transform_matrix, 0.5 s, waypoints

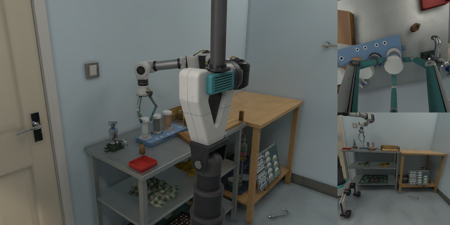R 617 -213 956, 1 -1 -100, 67 75 0, 53, tips 0 -33 199, 29 17 199, -27 17 199. Base. Camera -605 840 1506, 67 -68 -30, -72 -69 -1
matrix: -0.745 0.667 0.011 0.617 0.667 0.745 -0.011 -0.213 -0.015 -0.001 -1.000 0.956; gripper: 0.053; thumb: 0.000 -0.033 0.199; index: 0.029 0.017 0.199; middle: -0.027 0.017 0.199
base: 0.000 0.000 0.000

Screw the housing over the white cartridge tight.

matrix: -0.979 -0.202 0.012 0.616 -0.202 0.979 -0.016 -0.213 -0.009 -0.018 -1.000 0.957; gripper: 0.061; thumb: 0.000 -0.037 0.199; index: 0.032 0.018 0.199; middle: -0.031 0.018 0.199
